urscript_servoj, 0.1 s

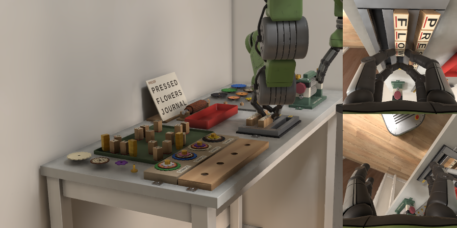R joints -10 -62 96 84 105 165 44, 341 -154 176, 0 0 -100, 34 94 0, 126, tips 18 -74 147, 18 74 147, -18 74 147, -18 -74 147. L joints -19 -8 34 86 48 -115 -79, 498 12 51, 22 -26 -94, 74 67 -1, 15, tips 18 16 146, 18 -16 146, -18 -6 146, -18 6 146. Torso joints 726. Base. Camera -1139 847 497, 93 -28 -24, -30 -95 -3
servoj([-0.1679, -1.0763, 1.6798, 1.4638, 1.8263, 2.8800, 0.7760]) # right
rq_move(0) # right
set_thumb([0.018, -0.074, 0.147]) # right
set_index([0.018, 0.074, 0.147]) # right
set_middle([-0.018, 0.074, 0.147]) # right
set_ring([-0.018, -0.074, 0.147]) # right
servoj([-0.3252, -0.1370, 0.5885, 1.4938, 0.8391, -2.0105, -1.3717]) # left
rq_move(224) # left
set_thumb([0.018, 0.016, 0.146]) # left
set_index([0.018, -0.016, 0.146]) # left
set_middle([-0.018, -0.006, 0.146]) # left
set_ring([-0.018, 0.006, 0.146]) # left
set_torso([0.726])
set_base([0.000, 0.000, 0.0000])

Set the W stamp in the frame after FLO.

servoj([-0.3231, -0.1374, 0.5848, 1.4938, 0.8360, -2.0043, -1.3780]) # left
rq_move(252) # left
set_thumb([0.018, 0.017, 0.146]) # left
set_index([0.018, -0.015, 0.146]) # left
set_middle([-0.018, -0.005, 0.146]) # left
set_ring([-0.018, 0.005, 0.146]) # left
set_base([0.000, 0.000, 0.0001])
